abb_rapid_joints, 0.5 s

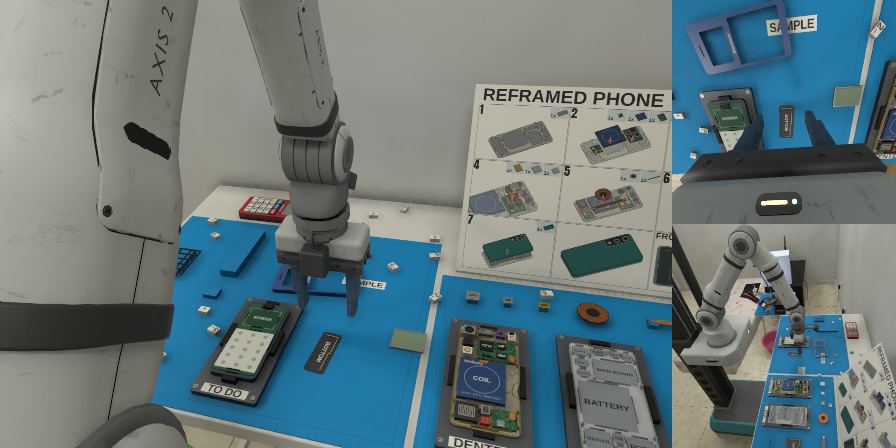R joints -2 34 125 2 21 0, 483 18 61, 0 1 -100, 1 -100 -1, 59. Torso joints 537. Camera 0 -168 518, 80 27 -54, 29 -96 -6
MoveAbsJ [-2.0,33.8,125.1,1.9,21.0,-0.4], vmax, fine, tool0;
g_MoveTo 59.1;
Set_torso [536.5];

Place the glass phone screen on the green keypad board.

MoveAbsJ [11.9,37.2,121.0,0.7,21.3,-13.2], vmax, fine, tool0;
